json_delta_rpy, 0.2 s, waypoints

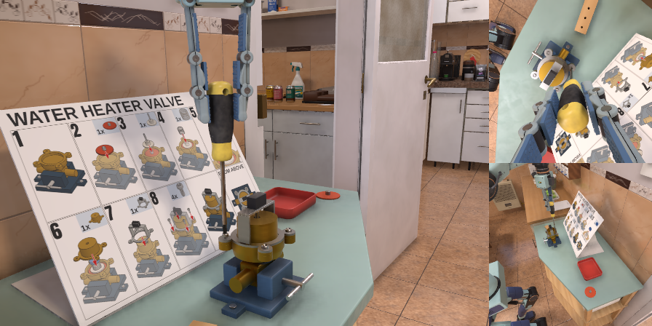R 503 255 1107, 0 0 -100, 75 66 0, 33. Base. Camera 239 718 1157, 44 -87 -23, -90 -44 -3

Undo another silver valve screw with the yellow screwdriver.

{"arm": {"position": {"x": 0.0, "y": -1.4, "z": -2.5}, "rotation": {"roll": 0.4, "pitch": 0.3, "yaw": 27.5}, "grip": 0.17}, "base": {"forward": -0.1, "left": 0.1, "turn_left": 0.0}}
